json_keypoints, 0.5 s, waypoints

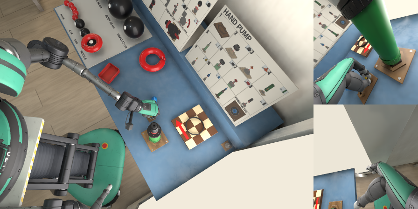R 321 -115 941, 52 55 -65, 21 -82 -53, 96, tips 15 -12 123, 21 106 124, 4 106 125, -13 107 122, -28 104 102. L 419 262 773, 0 0 -100, -99 -12 0, 1, tips 15 -37 124, 23 -49 125, 6 -56 126, -10 -40 61, -21 -40 55. Camera 474 12 1759, -3 30 -95, 100 10 0
{"right": {"points": [259.0, -180.6, 1019.1, 309.1, -66.8, 971.3, 333.8, -162.4, 910.3], "thumb": [15.0, -12.0, 123.1], "index": [21.1, 105.7, 124.2], "middle": [4.0, 106.3, 125.3], "ring": [-12.5, 106.7, 121.6], "little": [-28.1, 104.4, 102.2]}, "left": {"points": [419.7, 262.4, 893.3, 409.1, 261.2, 773.3, 429.8, 263.7, 773.3], "thumb": [15.3, -36.8, 124.2], "index": [23.5, -49.2, 124.7], "middle": [6.4, -56.2, 125.8], "ring": [-9.9, -40.1, 60.8], "little": [-20.9, -39.8, 54.9]}}

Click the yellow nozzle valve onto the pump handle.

{"right": {"points": [259.1, -180.6, 1019.1, 309.2, -66.8, 971.2, 333.9, -162.3, 910.3], "thumb": [14.9, -12.0, 123.1]}, "left": {"points": [419.2, 261.4, 928.1, 409.8, 261.3, 808.0, 429.7, 263.9, 808.1], "thumb": [16.0, -41.7, 123.0], "index": [22.6, -47.4, 124.6], "middle": [6.1, -51.4, 123.7], "ring": [-9.9, -41.1, 58.9], "little": [-20.4, -40.0, 54.7]}}
